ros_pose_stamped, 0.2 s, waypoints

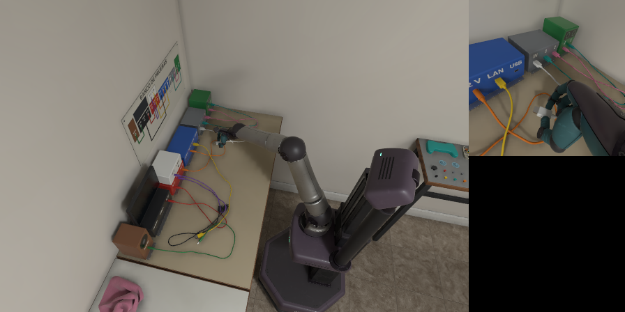R 602 -328 59, 33 19 -93, 40 -91 -4, 5, tips 18 32 106, 19 60 109, 7 45 63, -10 43 56, -22 41 51. Base. Camera 285 651 1220, 14 -61 -78, -97 -23 0
pose: {position: {x: 0.6022, y: -0.3277, z: 0.0593}, orientation: {x: -0.961, y: -0.199, z: -0.183, w: 0.060}}
gripper: {position: 0.0051}
thumb: {thumb_x: 0.0182, thumb_y: 0.0325, thumb_z: 0.1064}
index: {index_x: 0.0188, index_y: 0.0599, index_z: 0.1086}
middle: {middle_x: 0.0065, middle_y: 0.0453, middle_z: 0.0628}
ring: {ring_x: -0.0099, ring_y: 0.0428, ring_z: 0.0560}
little: {little_x: -0.0217, little_y: 0.0414, little_z: 0.0511}
base: {forward: 0.0000, left: 0.0000, turn_left: 0.000}

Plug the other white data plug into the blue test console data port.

pose: {position: {x: 0.6451, y: -0.3518, z: 0.0515}, orientation: {x: -0.977, y: -0.092, z: -0.188, w: 0.044}}
gripper: {position: 0.0000}
thumb: {thumb_x: 0.0182, thumb_y: 0.0388, thumb_z: 0.1029}
index: {index_x: 0.0201, index_y: 0.0508, index_z: 0.1041}
middle: {middle_x: 0.0066, middle_y: 0.0445, middle_z: 0.0625}
ring: {ring_x: -0.0102, ring_y: 0.0422, ring_z: 0.0562}
little: {little_x: -0.0210, little_y: 0.0406, little_z: 0.0518}
base: {forward: -0.0002, left: 0.0000, turn_left: 0.000}
